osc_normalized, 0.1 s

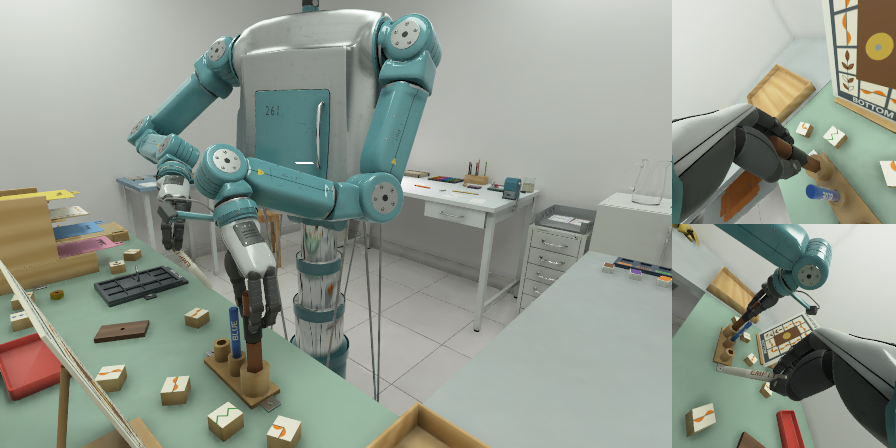R 374 -80 179, 31 18 -93, 64 68 35, 8, tips 15 35 125, 21 57 126, 5 59 125. L 441 166 132, 1 0 -100, -31 -95 0, 22, tips 15 -27 124, 24 -65 125, 7 -64 125. Base. Camera 803 512 417, -83 -48 -28, -50 87 1

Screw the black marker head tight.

[0.000, 0.000, 0.000, 0.000, 0.000, 0.000, 1.00, 0.000, 0.000, 0.000, 0.000, 0.000, 0.000, 0.000, 0.000, 0.000, 0.000, 0.000, -0.005, 0.000, 0.000, -0.106, 0.84, 0.000, -0.032, -0.005, 0.001, 0.012, -0.005, 0.000, -0.012, -0.005, 0.000, 0.000, 0.000]
